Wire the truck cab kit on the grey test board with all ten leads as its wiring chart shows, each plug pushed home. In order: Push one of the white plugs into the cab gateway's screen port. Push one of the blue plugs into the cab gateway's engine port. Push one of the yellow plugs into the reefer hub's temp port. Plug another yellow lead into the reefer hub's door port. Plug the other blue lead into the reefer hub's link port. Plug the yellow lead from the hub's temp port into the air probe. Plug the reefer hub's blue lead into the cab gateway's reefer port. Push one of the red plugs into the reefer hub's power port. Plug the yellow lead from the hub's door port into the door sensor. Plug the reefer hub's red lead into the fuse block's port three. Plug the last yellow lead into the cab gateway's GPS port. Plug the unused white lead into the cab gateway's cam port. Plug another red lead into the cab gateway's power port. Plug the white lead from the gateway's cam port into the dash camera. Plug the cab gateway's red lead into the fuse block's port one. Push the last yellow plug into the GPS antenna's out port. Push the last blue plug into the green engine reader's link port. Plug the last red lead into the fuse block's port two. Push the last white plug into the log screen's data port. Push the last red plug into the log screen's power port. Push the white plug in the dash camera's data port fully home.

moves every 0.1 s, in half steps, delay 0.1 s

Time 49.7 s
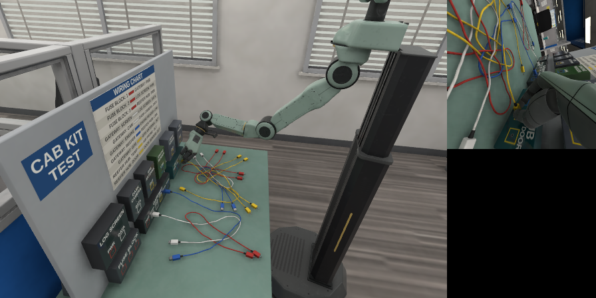C532 R454691525443582500500500400000t522544648i521572651m509554575r486552567e561635518

R485502505500484500500
R483504504
R479504504
R477504503t499534484i508461480
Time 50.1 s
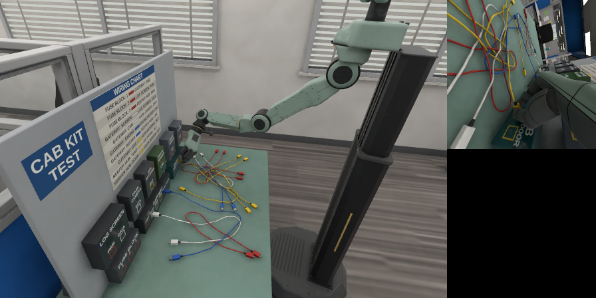C532 R452691525443582494510500400000t524545648i521572651m509554575r486552567e554628522

R479504504
Rt500534484
hold
hold
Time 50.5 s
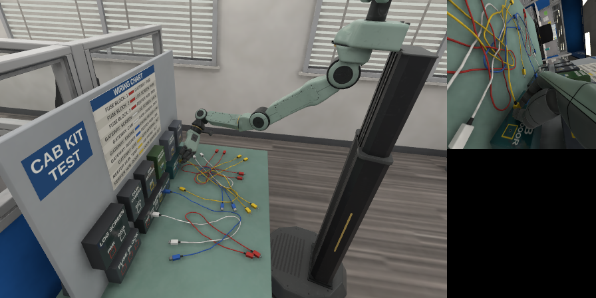C532 R451691525444583494510500401000t525545647i521573651m509554575r486552567e552626523

hold
R492504500500508502500
R503500497500516502500
R503500495502514500500
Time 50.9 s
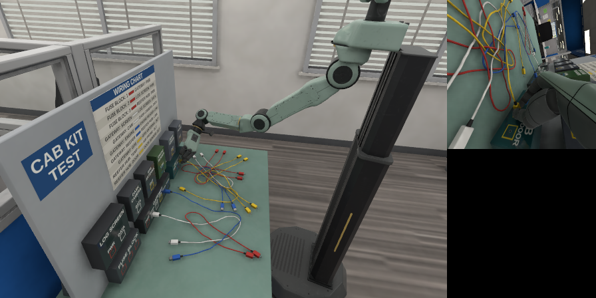C532 R452691525443582496506499400000t524545648i521573651m509554575r486552567e553628522

hold
hold
R500500500t502534484i508463482
Rt501527489i506469487m500500499r500500499
